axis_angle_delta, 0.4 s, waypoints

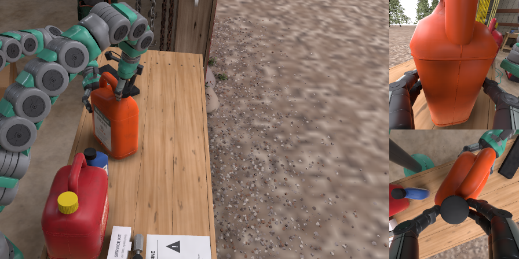R 647 -178 1146, -1 22 -98, 92 38 7, 46, tips 0 -33 146, 12 30 147, -12 30 147. L 673 -53 999, -36 -90 -27, -93 37 1, 101, tips 0 56 147, 12 -63 148, -12 -61 148. Camera -150 -1013 1990, 63 42 -65, 62 -77 11

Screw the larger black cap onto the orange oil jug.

right position: -0.1 0.2 0.2; rotation: -0.03 0.08 -1.00 34.3; gripper: 2.7; thumb: 0.0 2.9 -1.0; index: 0.0 -1.9 -0.5; middle: 0.0 -2.1 -0.7
left position: 0.0 0.1 0.0; rotation: -0.01 -0.63 -0.78 0.6; gripper: 8.6; thumb: 0.0 -2.1 0.0; index: 0.0 2.5 0.2; middle: 0.0 2.2 0.2
